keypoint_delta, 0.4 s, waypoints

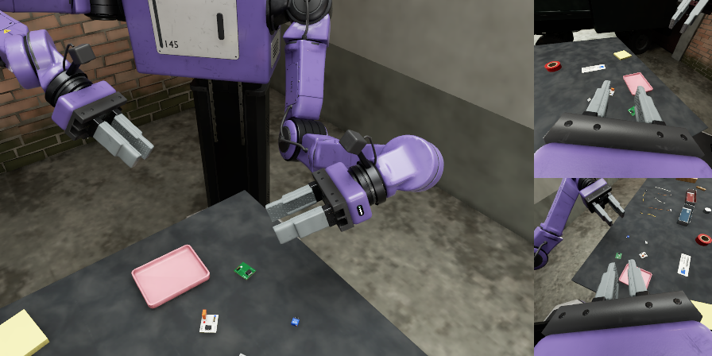R -202 370 520, 73 55 -41, -39 -16 -91, 21. L 15 431 430, -92 31 -24, -20 15 97, 44. Camera 577, 0 63 78, 100 1 0

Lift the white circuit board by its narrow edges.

R508586391477536532492532528 L402586393517516561489535557
